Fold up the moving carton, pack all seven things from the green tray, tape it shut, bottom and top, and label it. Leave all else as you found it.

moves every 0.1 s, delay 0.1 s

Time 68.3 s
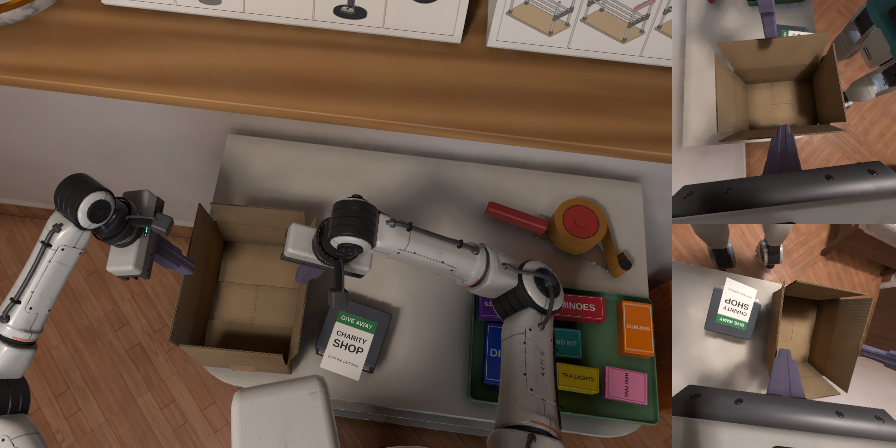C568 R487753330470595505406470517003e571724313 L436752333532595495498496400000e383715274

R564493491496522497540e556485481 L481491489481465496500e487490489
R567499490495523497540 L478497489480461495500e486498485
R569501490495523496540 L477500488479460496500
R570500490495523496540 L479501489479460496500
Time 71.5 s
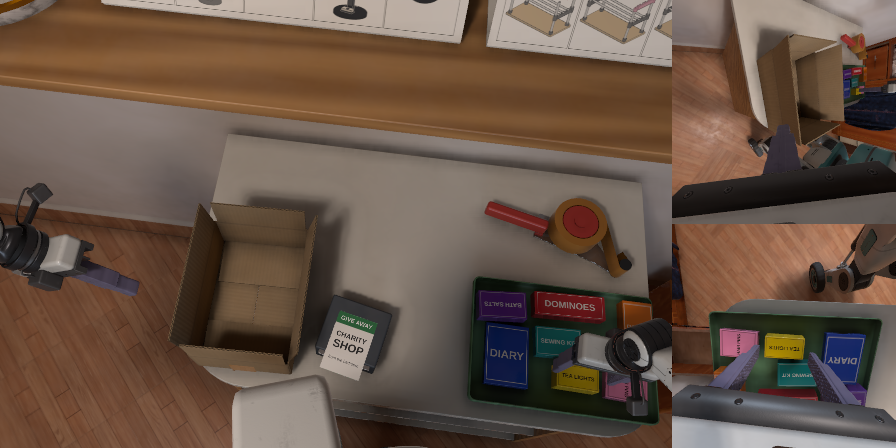C568 R616796295500600500402500519090e630684236 L416750323557582494581442491000e368713255

hold
hold
R501500500500500500500
hold
hold
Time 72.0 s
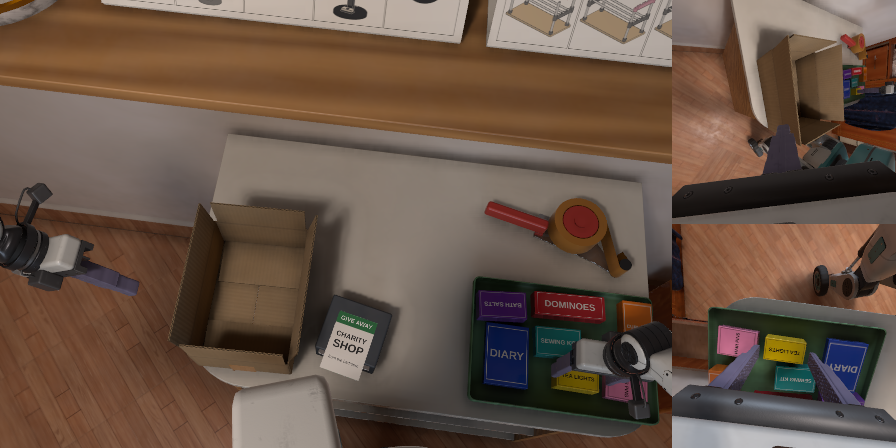C568 R616797295500600500401500515090e630685236 L416750323557582494581442491000e368713255

R499500498
R498502496
R498511497
R499519499500500500496
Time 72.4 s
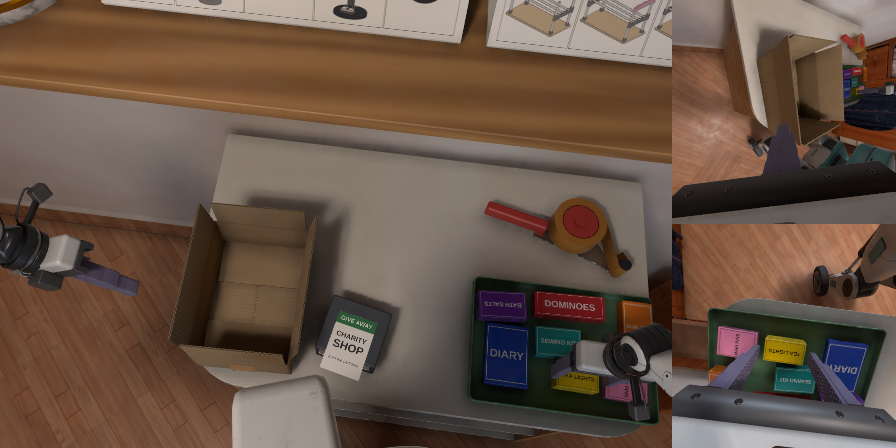C568 R616797294500600500401500515090e630684236 L416750323557582494581442491000e369713255

R500514500
hold
R500500500500500500496
hold
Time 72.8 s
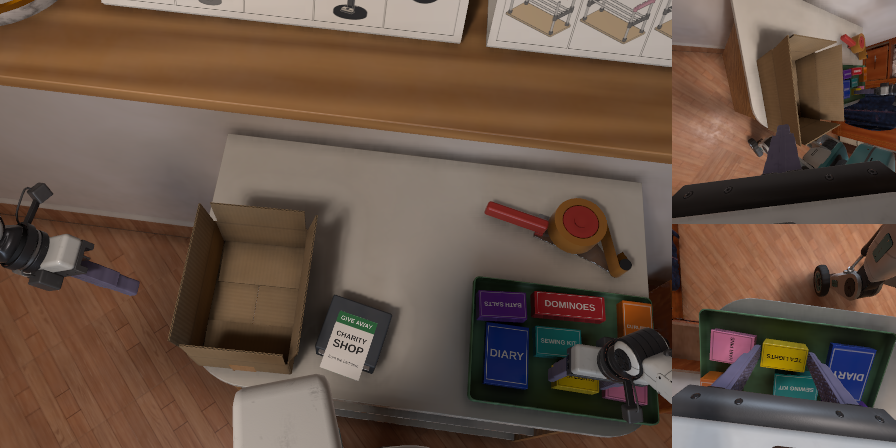C568 R616802294500600500401500515086e631686239 L416750323557582494581442491000e369713255

R500500500500500500496
hold
R500500500500500499496
hold
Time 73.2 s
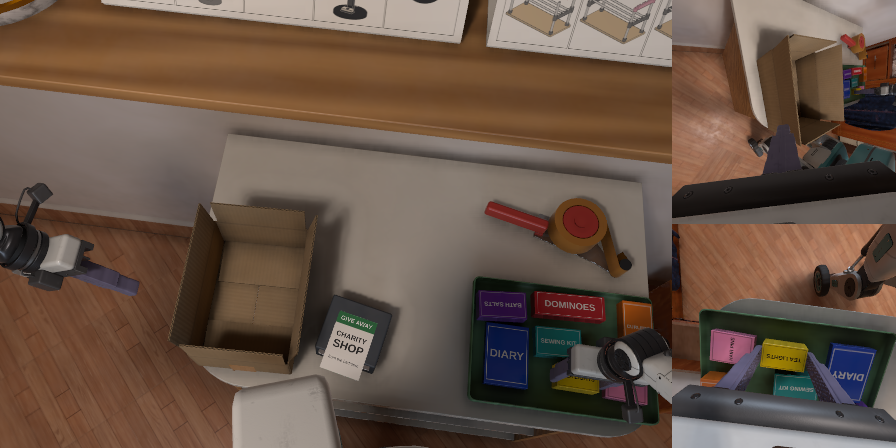C568 R616802294500600500401500515079e631686239 L416750323557582494581442491000e369713255

R500500500500500500496
R499497500
R498479501500502500500
R493460503500506500500
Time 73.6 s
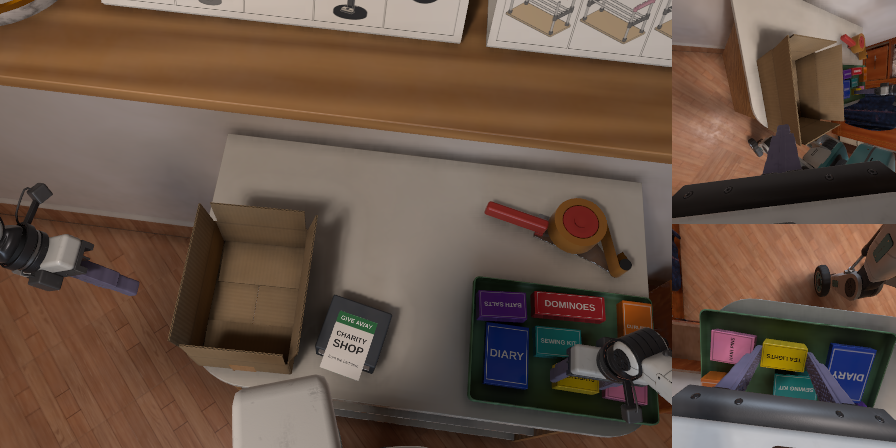C568 R615802294500600500401500515079e631686239 L416750323557582494581442491000e369713255

R474455508500512500500
R453461516500518500500
R440468521500522500500
R434473522500523501500
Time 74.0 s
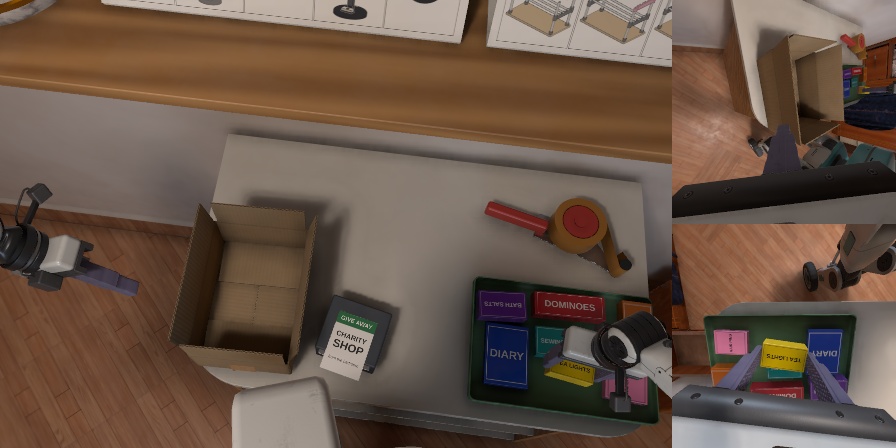C568 R605784298501600500405501532079e630683236 L416750323557582494581442491000e369713255

R433474522500523501500
R433474523500523501500
R433474523500523501500
R432474522500523500500e472540577
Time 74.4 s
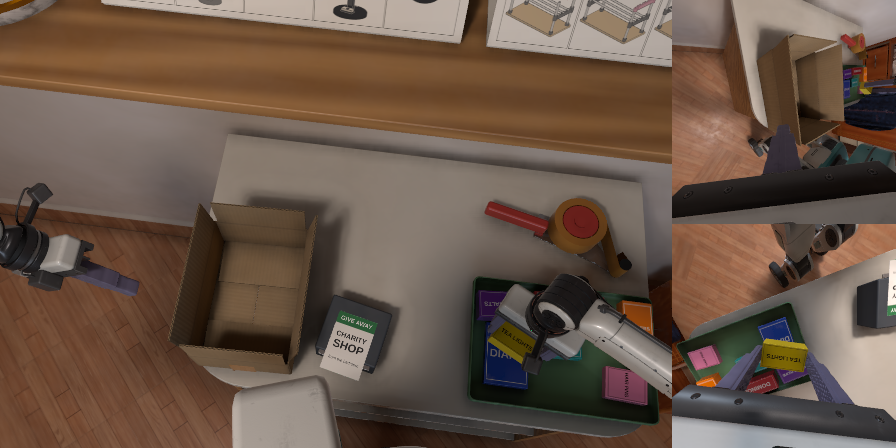C568 R576772308500600500422500562079e631698257 L416750323557582494581442491000e369713255

R432474522500523500500
R433474523500523500500
R432475522500523501500e446498564
R431475522500523501500e445472555
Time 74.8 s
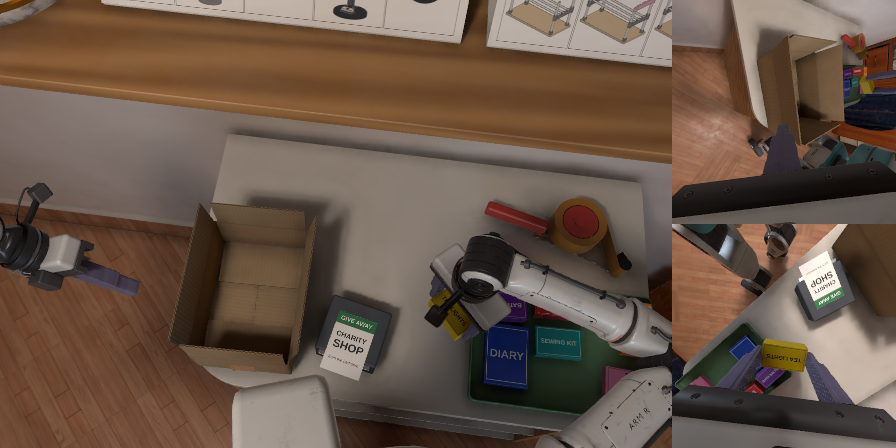C568 R547761318501600500448501585079e614712290 L416750323557582494581443491000e369713255

R431475522501524501500e444461545 Le500500500
R432477523501524501500e440469536 Le500501500
R431481523501521501500e438472528
R430485523500517501500e434475521
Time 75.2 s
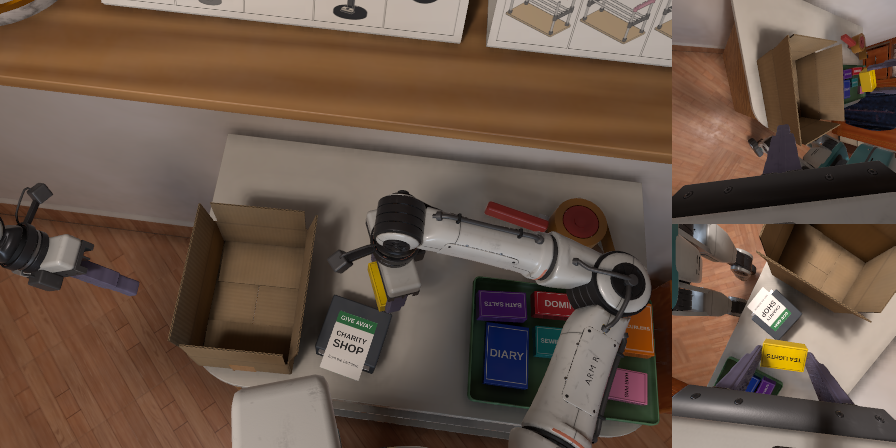C568 R517750327501600500481500598079e588699311 L416750323557582494581443491000e369713255

R428489524501515501500e432483514
R429497523501514501500e429493508
R438517521501512502500e438504503
R450536517501509502500
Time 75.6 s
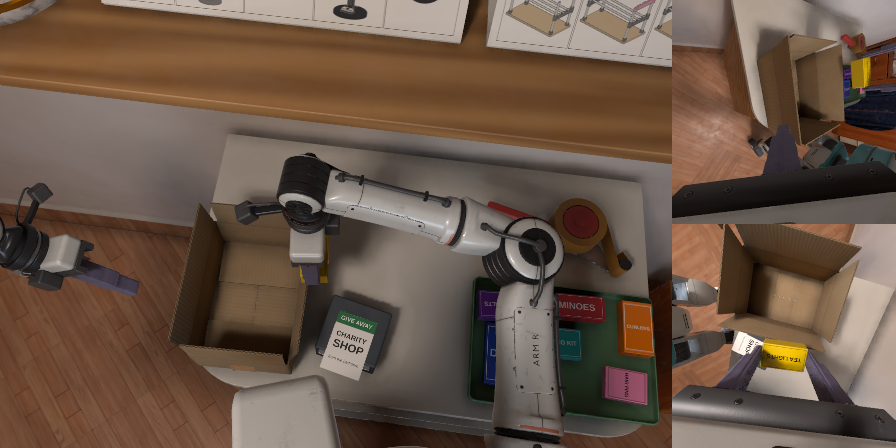C568 R487745337502600499505501600079e557691318 L416750323557582494581443491000e369713255

R471554511501505502500
R489564505
R499569502
R501569500
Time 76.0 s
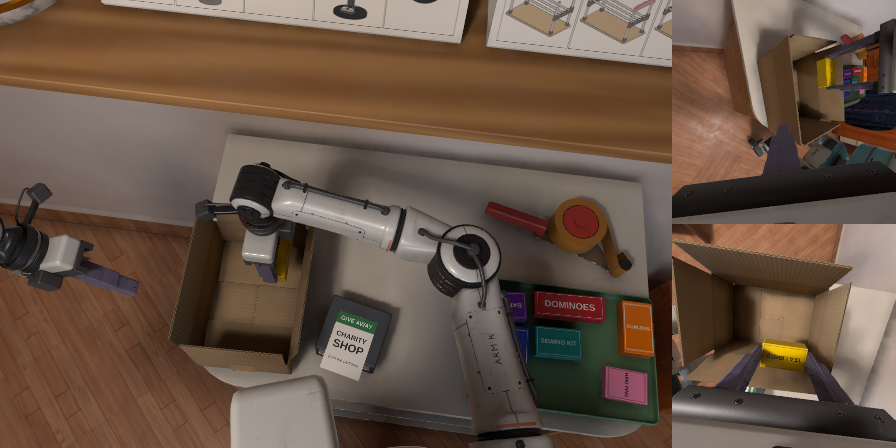C568 R472765342501600500514500599079e543701318 L416750323557582494581442491000e369713255

R501568500
R500564500
R500545500
R500524500
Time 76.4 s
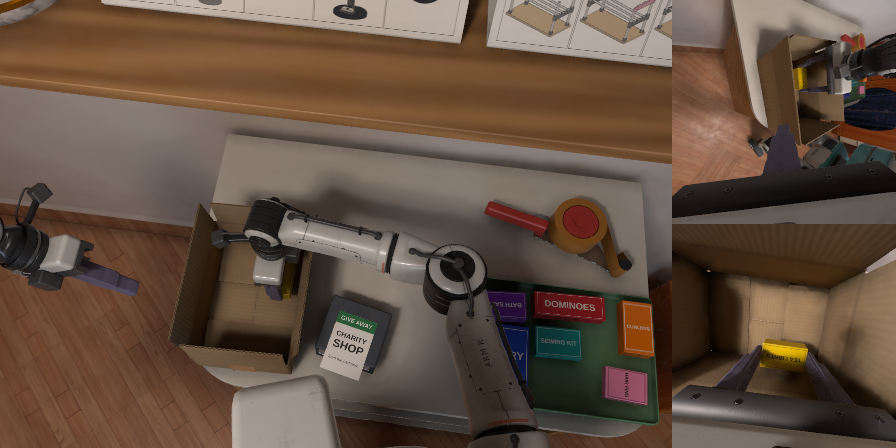C568 R473795342500600500513500599079e542717316 L416750323557582494581442491000e368713255

R500510500
R500505500
hold
hold
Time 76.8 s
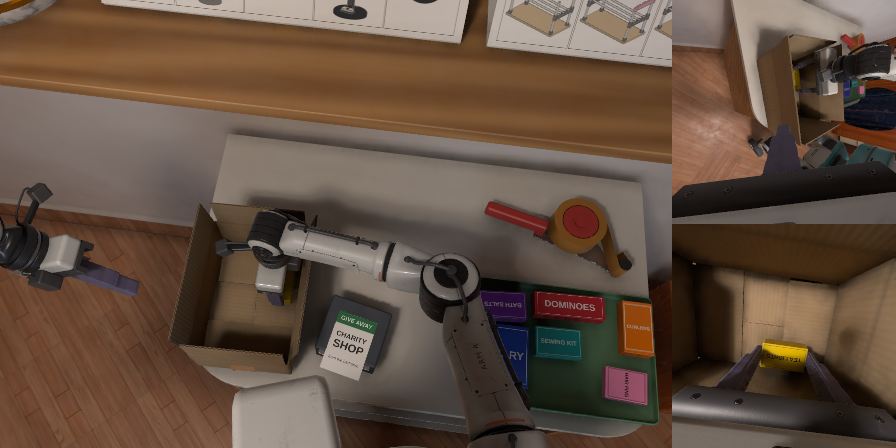C568 R473801342500600500513500599079e542721315 L416750323557582494581442491000e369713255

R501502500500500500510
R501502500500500500508
hold
hold
R500481500
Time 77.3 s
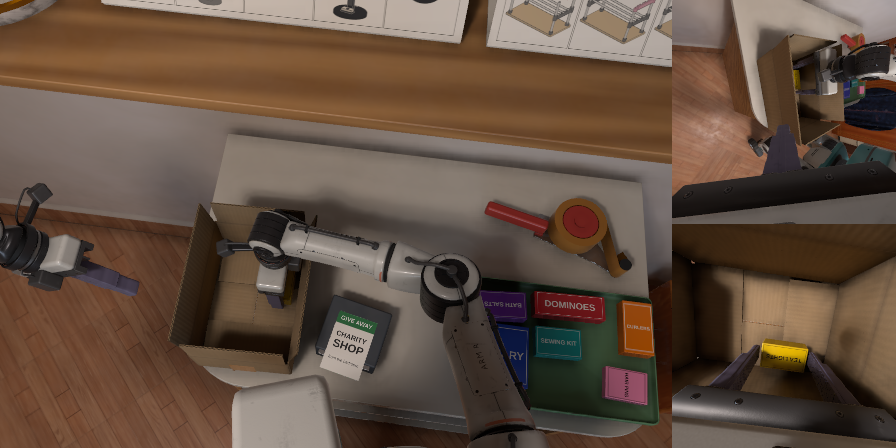C568 R473802343500600500513500599089e542721315 L416750323557582494581442491000e368713255

R500450500e503473508
R500427500e505461509
R500421499e504461506
R510426499499500499500e509463504
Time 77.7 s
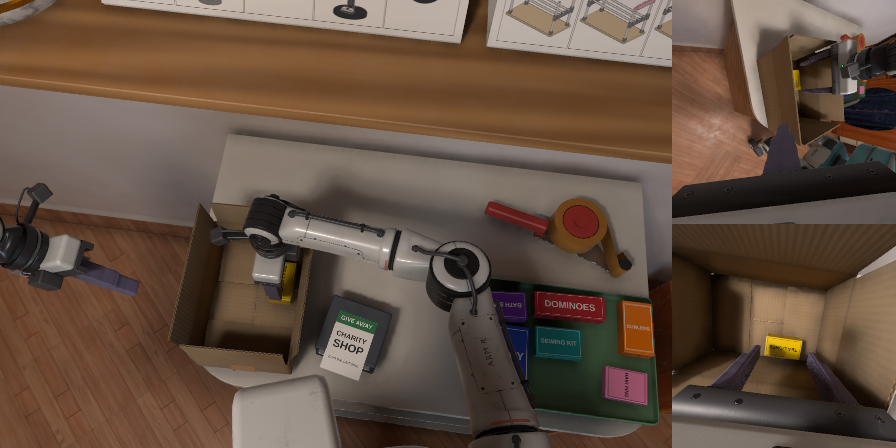C568 R473783342499600501513499599087e544711317 L416750323557582494581442491000e369713255

R527434498e524467503 Le500500500
R547452496499500500496e545478502
R565476495 Le499496500
R576494494
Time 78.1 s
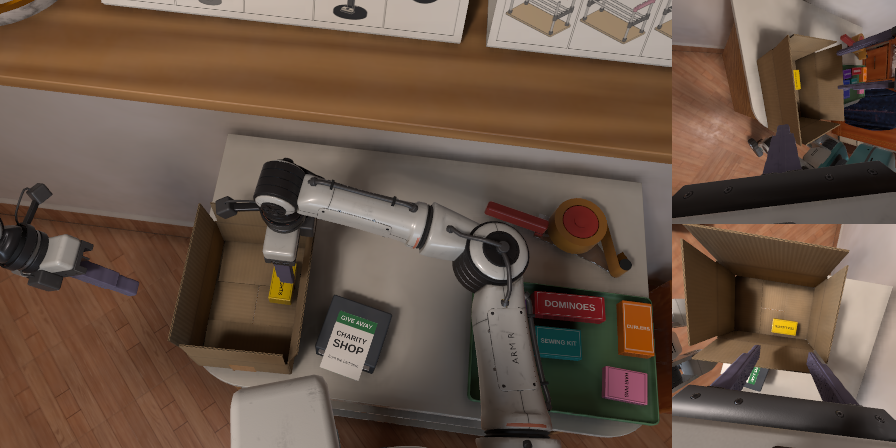C568 R484755341500600501513499599087e555698319 L416750323557582494581442491000e369713255

R579502493499500499496
R579506493
R579509493499500499496
R578513493e564506462
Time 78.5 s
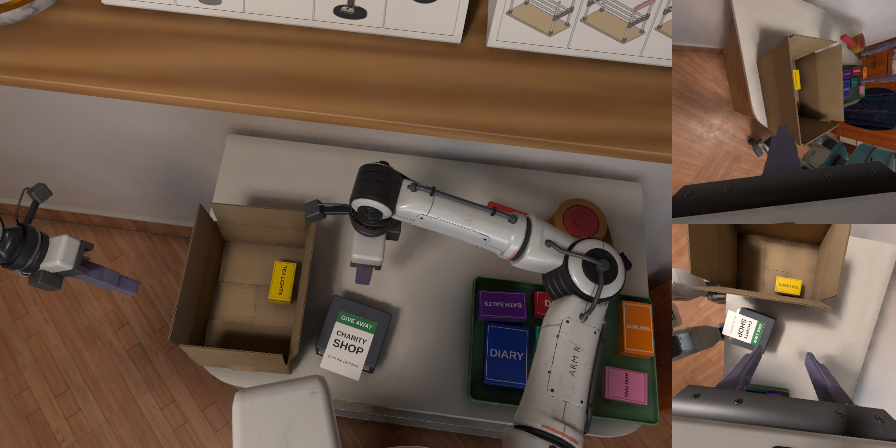C568 R517754339499600501513499599079e586699312 L416750323557582493581442491000e368712255

R578516494499499499496e559504456
R577520494e552505452
R574523494499499499496e545505450
R573526494
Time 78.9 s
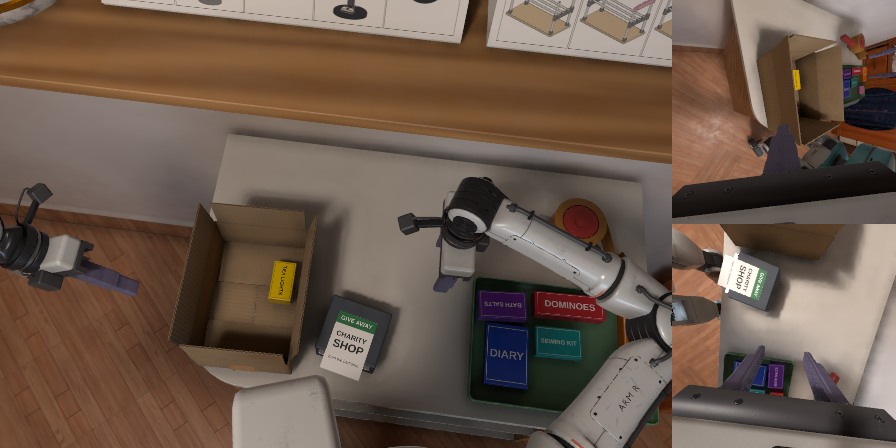C568 R551761336499600500512500599071e612702293 L416750323557582494581442491000e368712255

R573528494500499499496
R573528494
R573527494
R572527494
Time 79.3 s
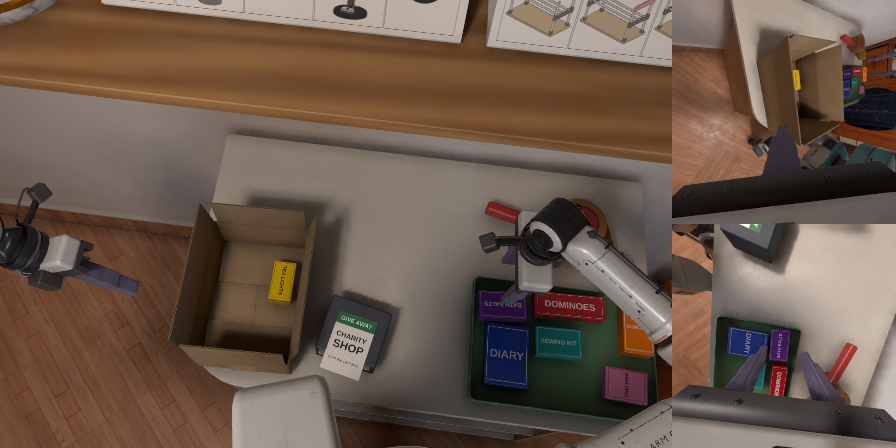C568 R583772333500600500511500599063e626703272 L416750323557582494581442491000e368712255

R572528495500499500500
R560534495
R538543497
R518539499
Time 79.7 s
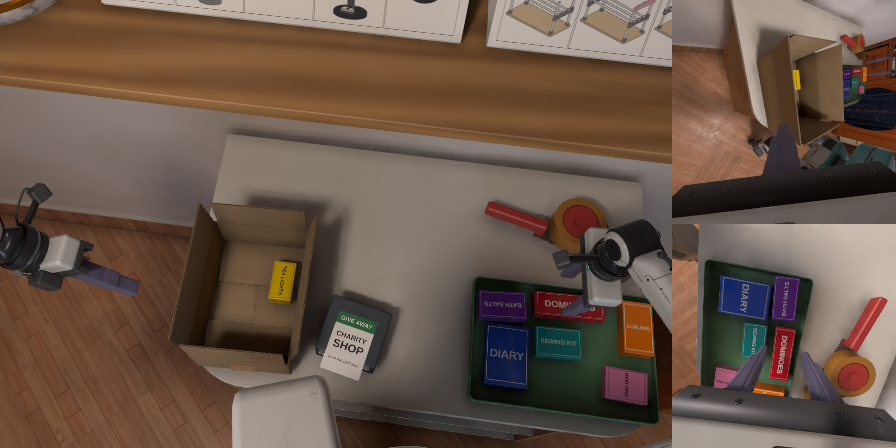C568 R612786330499600500510500599063e630701259 L416750323557582494581442491000e368712255

R506522500
R501508500
hold
hold
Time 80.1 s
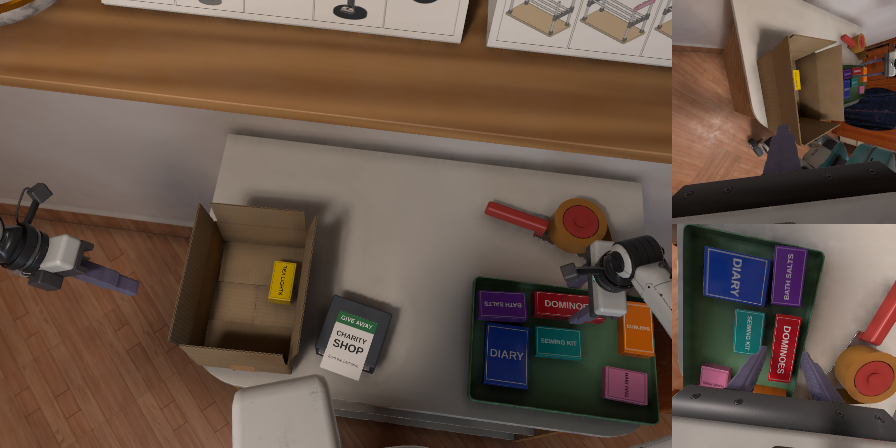C568 R618797330500600500510500600063e630702261 L416750323557582494581442491000e368712255

hold
hold
R500506500500500500497
R500512500500500500497
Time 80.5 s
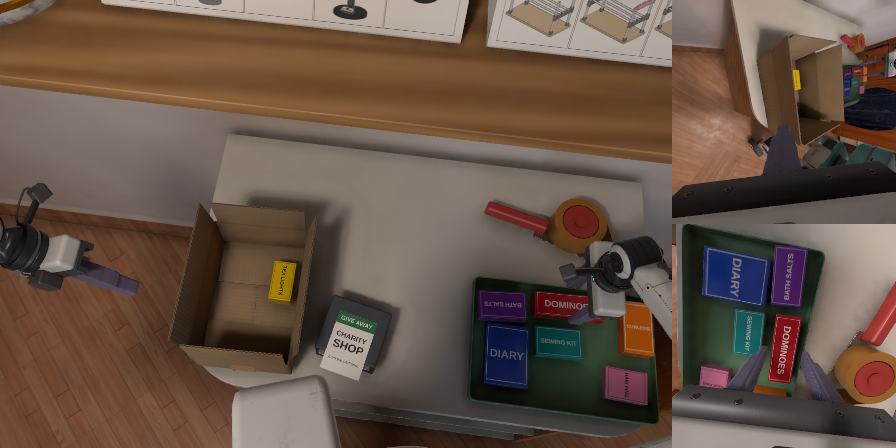C568 R617797330500600500510500599063e630702261 L416750323557582494581442491000e368712255

R499515500
R499514500
R500509500
hold
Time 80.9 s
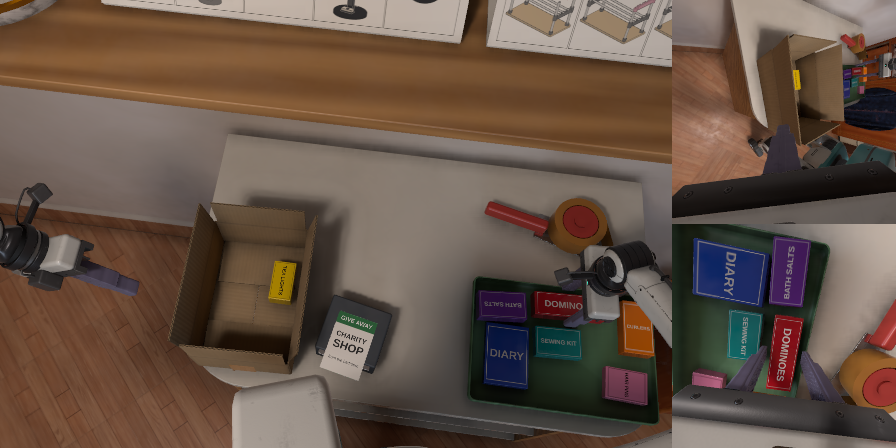C568 R617803330500600500510500600063e629704263 L416750323557582494581442491000e368712255

R500500500500500500496
hold
R500500501500500500496
R500500500
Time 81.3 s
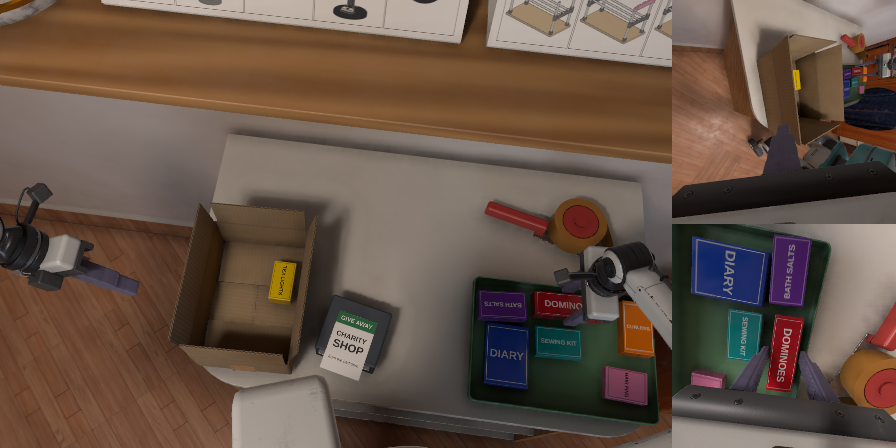C568 R617803330500600500510500599052e629704263 L416750323557582494581442491000e368712255

R500500500500500500496
hold
R500500500500500500496
hold
R500500500500500500496
R499496500
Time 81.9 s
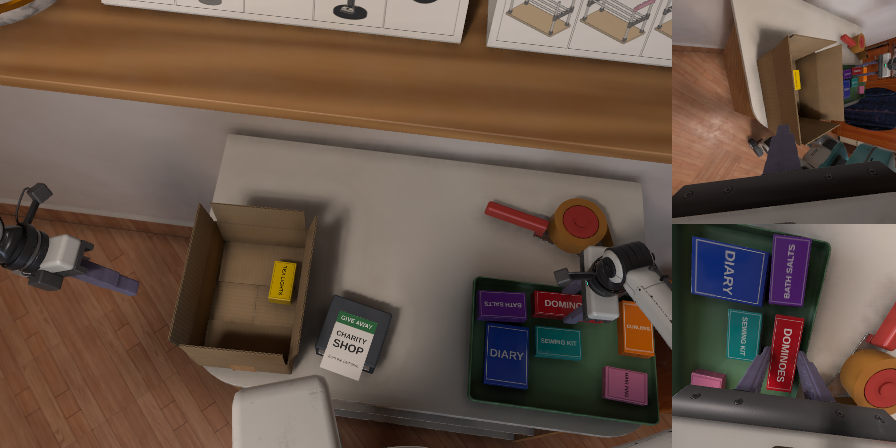C568 R617803330500600500510500599048e629704263 L416750323557582494581442491000e368712255

R497478500
R491458499
R469453497
R446460496499500500500
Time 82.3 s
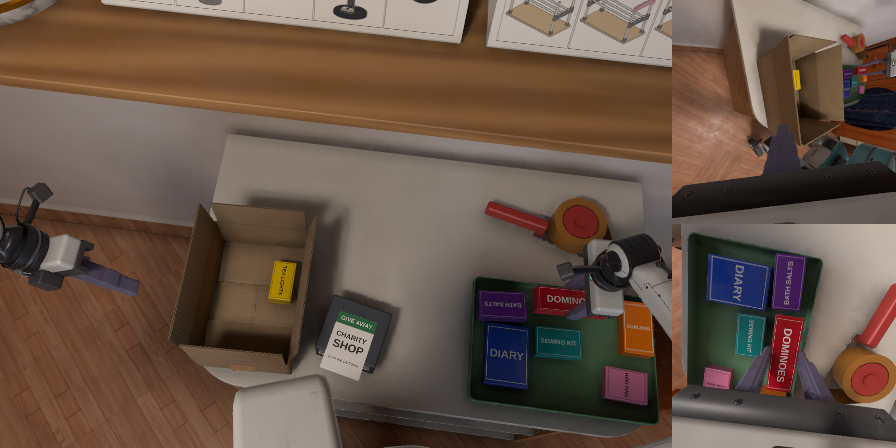C568 R614792330500600500510500599048e630702260 L416750323557582494581442491000e368712255

R432466496498500500500
R427470496498501501500
R426472495498501501500e488503535
R426471494e483501541
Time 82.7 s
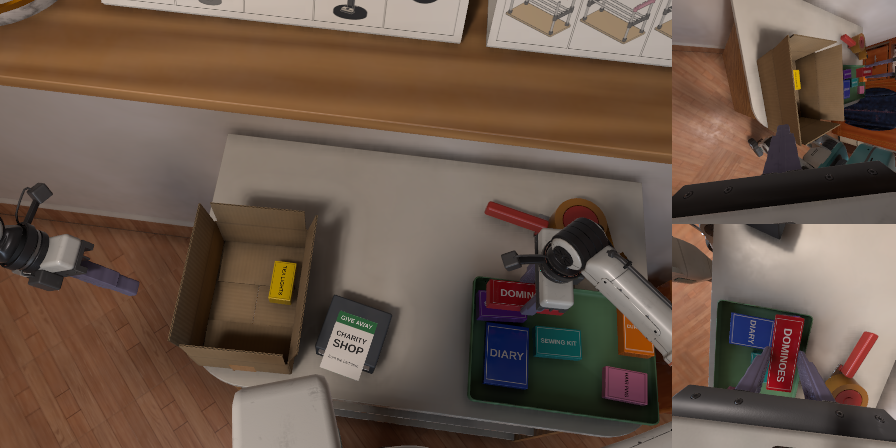C568 R585777328500600498511502599048e628703266 L416750323557582493581442491000e368712255

R426471495498500501500e477501546
R427472494e470499550
R426472495e462496552
R427471495499501500500e455493552
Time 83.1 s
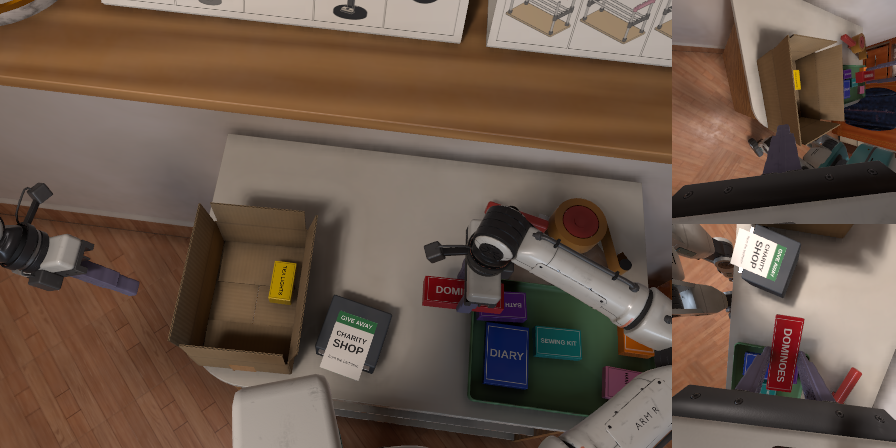C568 R553765326500600496511504599048e618703285 L416750323557582493581443491000e368712255

R427471495498501501500e448491549
R426473495e443490543
R425477495499501501500e439488537
R424480495e433488531
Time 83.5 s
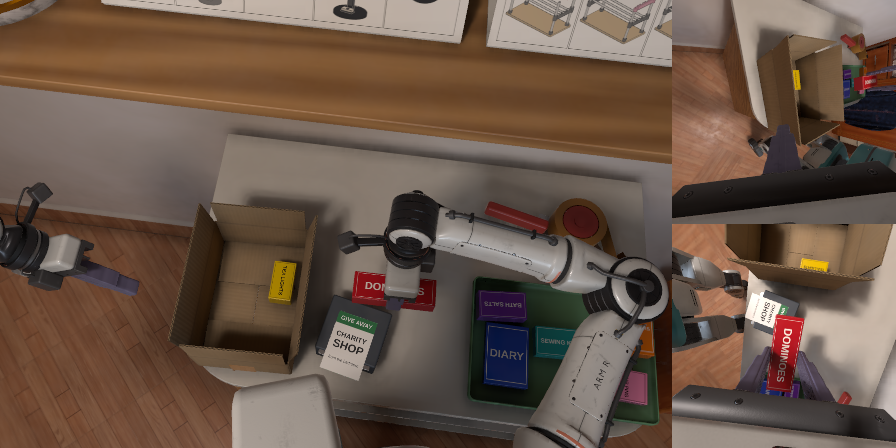C568 R521753324500600494512506599048e596699307 L416750323557582494581443491000e368712255

R424484495499500501500e431488523
R422487495
R422492495
R422497495
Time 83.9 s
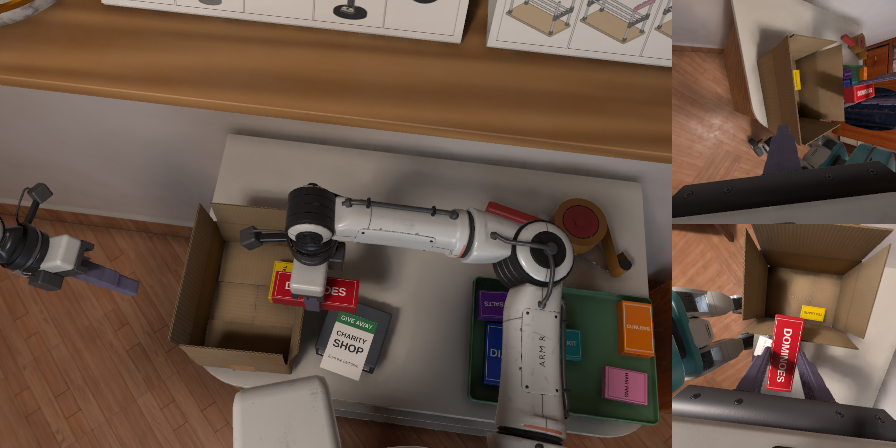C568 R487747321500600492513508599048e565694318 L416750323557582494581443491000e368712255

R428512496500500501500
R439529497e445511491
R463549499e470522494
R486563500e492531498
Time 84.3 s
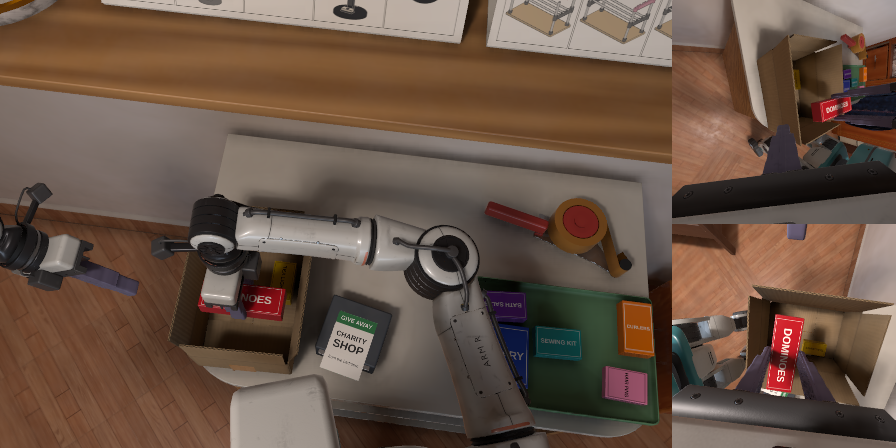C568 R458754319500600492513508599048e534695316 L416749323557582494581442491000e368712255

R498570501e502537499
R501570502e502536498
R501570501e500536495
R501565501e498534493
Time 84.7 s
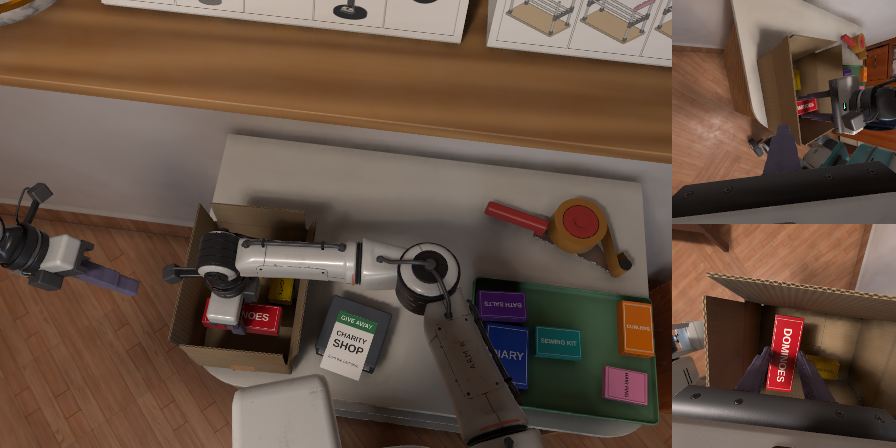C568 R457784320500600492513508599048e532709315 L416750323557582494581442491000e368712255

R501545501e498523494
R500524500e499510497
R500509500
R500504500
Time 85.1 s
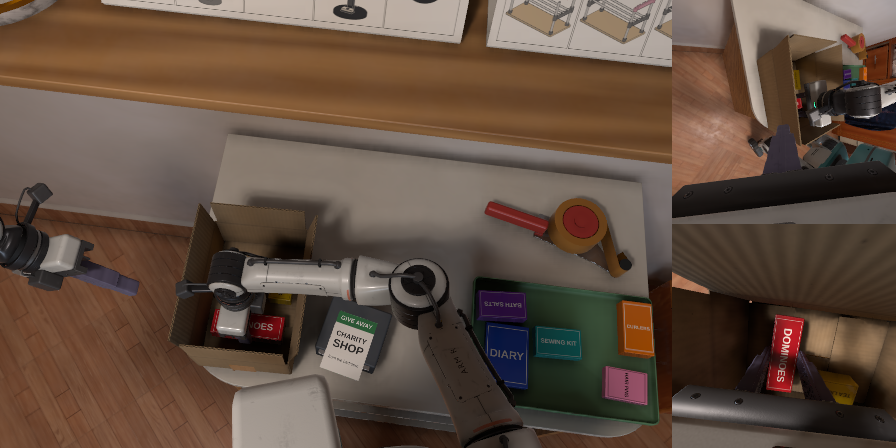C568 R457802320499600492513508599048e530720312 L416750323557582494581442491000e368712255

hold
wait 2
R500502500500500500510
R500502500500500500509
hold
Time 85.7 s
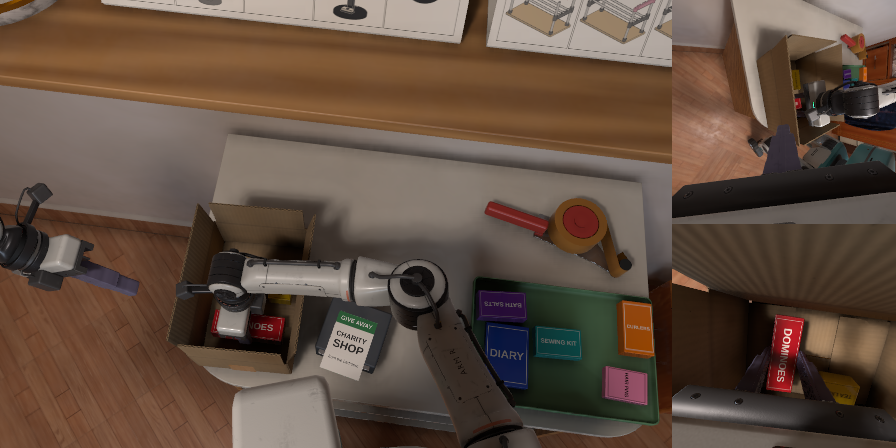C568 R457802320499600492513508599048e530720312 L416750323557582494581442491000e368712255

hold
R500482500
R500451500
R501429501
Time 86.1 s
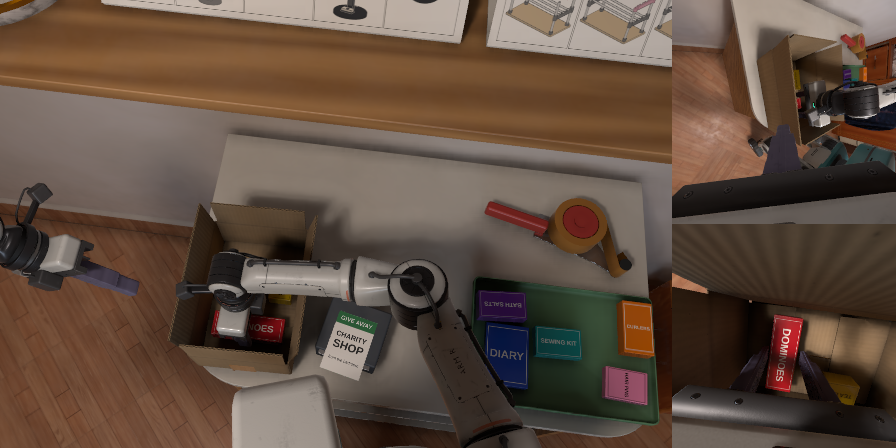C568 R457800319499600492513508599057e530719313 L416750323557582494581442491000e368712255

R501423500e504459507
R509426500e510460506
R523432502e521466506
R542449506499500500540e540475508
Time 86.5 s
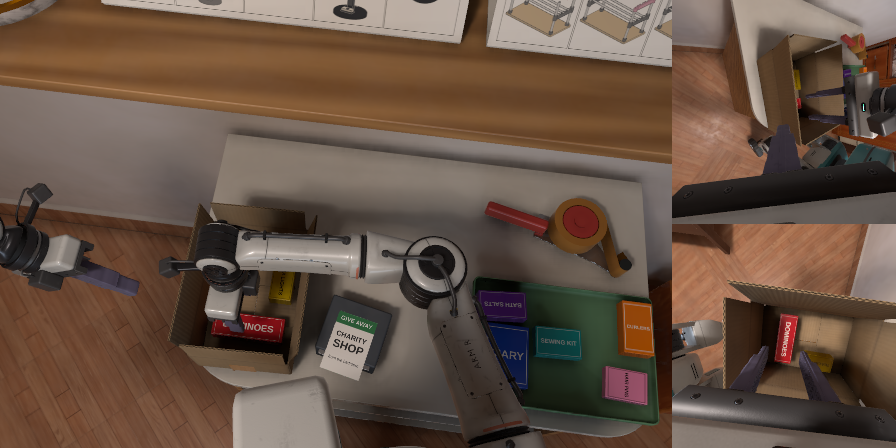C568 R458768320499600493513507599057e534703316 L416750323557582494581442491000e368712255

R561475510500500500540e558490508
R573494511500500499540e569501504
R577503509500500499540e573505497 Le500500501
R578508506499500499540e573507489
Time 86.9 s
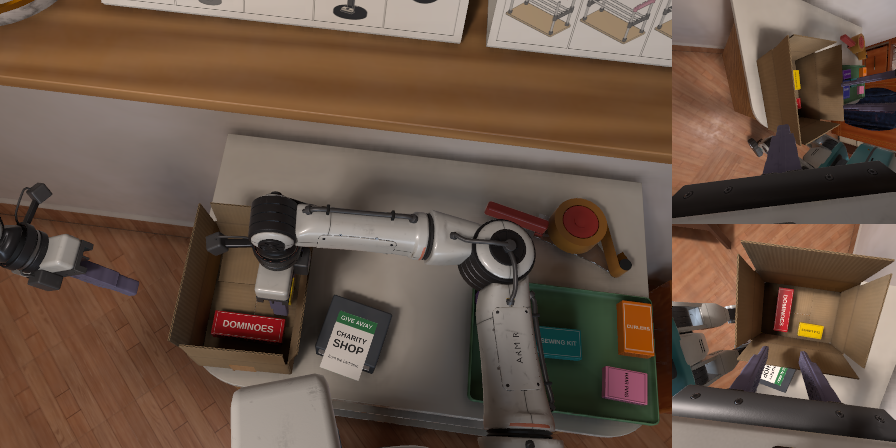C568 R482754323498600494513506599065e557697319 L416750323557582494581442491000e368711255

R578511505499500499538e572508481 Le500503500
R577512503500500499500e570507474
R577515499e567506467
R577516498500500499500
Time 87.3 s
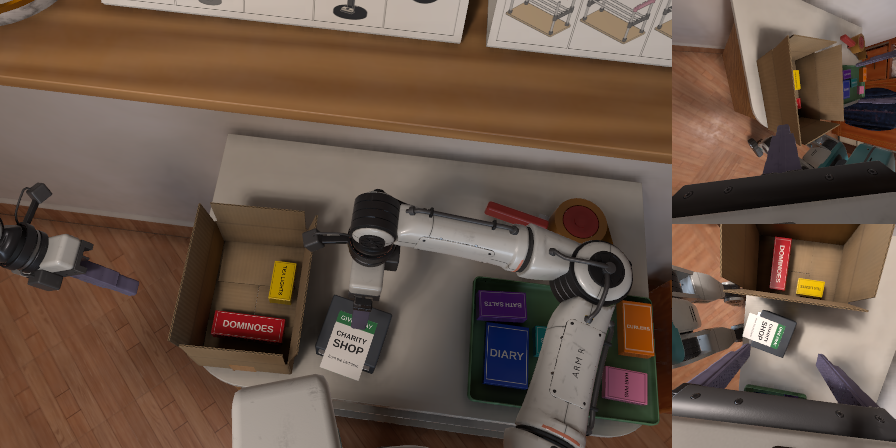C568 R515757326498600494513506599124e589700311 L416750323557582494581442491000e368712255

R577517497500500499500
R577517497501500499500
R576517496
R575516496
